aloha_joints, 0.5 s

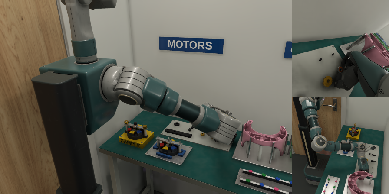R joints 37 51 -59 83 20 -78 102, 548 -386 -5, 2 -2 -100, 45 -89 3, 19, tips 17 23 106, 17 71 107, 6 44 74, -10 40 66, -22 39 60. Torso joints 769. Base. Camera -541 -541 737, 80 44 -41, 46 -89 -7
[0.647, 0.889, -1.036, 1.454, 0.357, -1.355, 1.775, 0.20, 0.017, 0.023, 0.106, 0.017, 0.071, 0.107, 0.006, 0.044, 0.074, -0.010, 0.040, 0.066, -0.022, 0.039, 0.060, 0.769, 0.000, 0.000, 0.000]

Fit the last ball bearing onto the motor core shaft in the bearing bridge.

[0.646, 0.887, -1.038, 1.450, 0.354, -1.352, 1.777, 0.11, 0.018, 0.027, 0.107, 0.018, 0.062, 0.108, 0.006, 0.044, 0.074, -0.010, 0.040, 0.066, -0.021, 0.039, 0.060, 0.769, 0.000, 0.000, 0.000]
